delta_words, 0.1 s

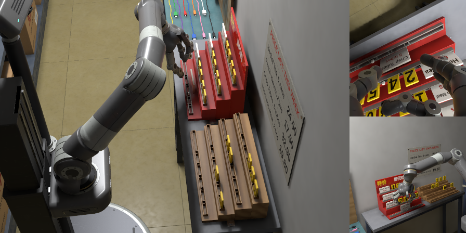R 11 1327 1523, 45 89 6, 34 -23 91, 97, tips 0 -60 176, 30 31 178, 0 60 178, -30 -27 129. Camera 1448, -2 73 68, 100 2 0

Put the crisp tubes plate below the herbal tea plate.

R right 3 down 2 near 9 tipnear 4 ccw 7 tipright 1 open 1t500500500i500500500m500500500r500500496
